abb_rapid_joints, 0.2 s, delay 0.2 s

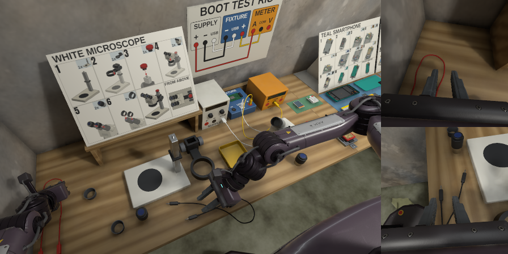R joints 73 39 -99 120 -36 -11 -110, 349 76 71, 3 68 -73, 100 -4 0, 29. L joints 92 80 -120 85 -14 -7 -80, 603 529 67, 74 7 -67, 10 -100 0, 24. Torso joints 704. Base. Camera 129 204 762, 60 -24 -77, -38 -92 -1
T_ROB_R: MoveAbsJ [73.3,38.8,-98.8,120.4,-36.2,-10.8,-109.6], vmax, fine, tool0;
T_ROB_R: g_MoveTo 29.3;
T_ROB_L: MoveAbsJ [91.6,79.9,-120.2,85.5,-14.3,-7.1,-80.2], vmax, fine, tool0;
T_ROB_L: g_MoveTo 24.0;
Set_torso [703.8];
Set_base [0.0,0.0,0.0];

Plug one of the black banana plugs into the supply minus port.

T_ROB_R: MoveAbsJ [69.4,32.4,-100.7,116.1,-33.4,-16.3,-110.2], vmax, fine, tool0;
T_ROB_R: g_MoveTo 22.3;
T_ROB_L: MoveAbsJ [91.6,79.9,-120.2,85.4,-14.3,-7.1,-80.2], vmax, fine, tool0;
Set_base [0.0,-0.2,0.0];
